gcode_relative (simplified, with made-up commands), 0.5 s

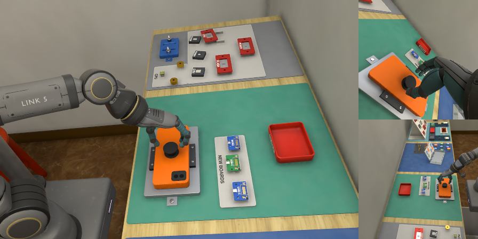R 381 140 73, 0 0 -100, 100 1 0, 46, tips 12 10 104, 18 68 105, 4 68 105. Camera 493 -332 611, -12 70 -70, 99 3 -14

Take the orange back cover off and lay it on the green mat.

G91 G1 X-0.4 Y-0.1 Z-20.7
